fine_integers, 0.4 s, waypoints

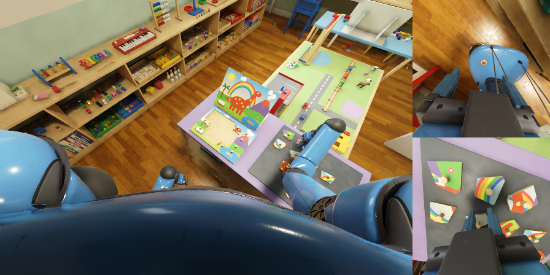R 476 -522 837, 0 1 -100, -15 -99 -1, 28. L 216 190 726, 0 0 -100, 0 -100 0, 94. Base. Camera 93 7 1580, 46 5 -89, 11 -99 0
47613,-52208,83697,-31268,2394,-3,2842,21576,18996,72643,31410,1,-4,9400,0,0,0

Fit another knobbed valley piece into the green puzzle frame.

45544,-62756,83792,-31419,877,-14,2842,21575,19001,72643,31419,1,3,9400,8,12,2
